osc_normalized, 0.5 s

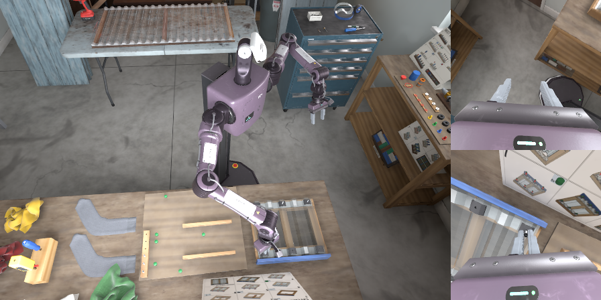R 561 -404 102, 17 -4 -98, -25 -97 0, 8. L 356 387 204, 35 -12 -93, -34 -94 -1, 62. Base. Camera 621 -800 1404, -37 44 -82, 76 65 2

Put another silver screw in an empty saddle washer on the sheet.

[0.000, -0.003, -0.043, 0.000, 0.000, 0.000, 1.00, 0.000, 0.000, 0.000, 0.000, 0.000, 0.000, -0.13, 0.000, 0.000, 0.000]
